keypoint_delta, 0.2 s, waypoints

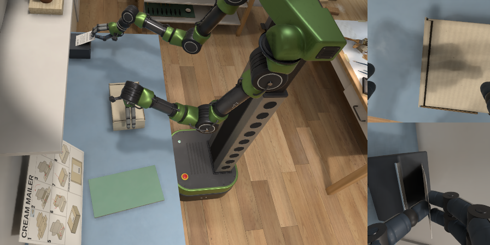R -280 1190 1243, -93 34 -12, -34 -94 -4, 0, tips 0 -7 144, 12 6 146, -12 6 146. L -55 1184 768, 1 100 -7, -20 7 98, 124, tips 0 71 146, 12 -70 147, -12 -71 147. Base. Camera 1313, 14 84 53, 99 -17 0

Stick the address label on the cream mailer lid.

R502463482500500501500500501t500507497i500493497m500492497 L469490468499500503501499495t500501500i500500500m500500500 B500500500
